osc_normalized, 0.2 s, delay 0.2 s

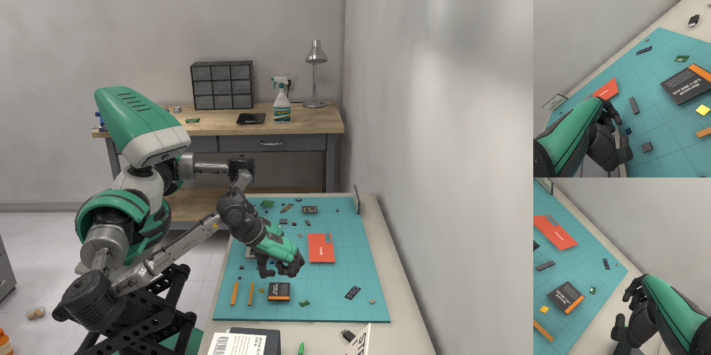R 539 -357 140, 0 0 -100, 98 19 0, 13, tips 17 27 105, 18 66 107, 6 43 74, -10 40 65, -22 39 59. L 498 -110 24, 0 0 -100, -99 -10 0, 10, tips 18 -29 106, 17 -65 108, 7 -43 74, -10 -40 66, -21 -39 60. Base. Camera 583 -1165 752, -8 91 -40, 100 6 -4

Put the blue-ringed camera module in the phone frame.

[-0.001, -0.002, 0.001, 0.000, 0.000, 0.000, 0.67, 0.000, 0.000, 0.000, 0.000, 0.000, 0.000, 0.000, 0.000, 0.000, 0.000, 0.000, 0.000, 0.000, 0.000, 0.000, 0.001, -0.003, -0.004, 0.000, 0.000, 0.000, 0.80, 0.000, 0.000, 0.000, 0.000, 0.000, 0.000, 0.000, 0.000, 0.000, 0.000, 0.000, 0.000, 0.000, 0.000, 0.000, 0.000, 0.000, 0.000]
